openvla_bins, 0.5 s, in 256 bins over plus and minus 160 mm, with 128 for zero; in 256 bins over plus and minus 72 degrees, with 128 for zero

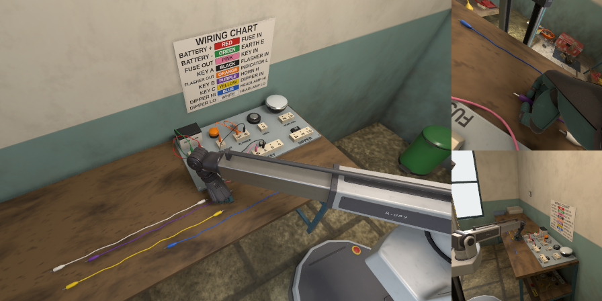R 3 187 953, 15 42 89, 53 73 -44, 0, tips 18 35 104, 19 59 102, 6 36 86, -8 31 78, -18 32 70. Base. Camera 841, -3 -65 -76

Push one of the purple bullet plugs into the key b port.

128 128 128 128 128 128 0 128 131 127 128 125 126 128 126 124 128 127 124 130 127 123 128 128 128
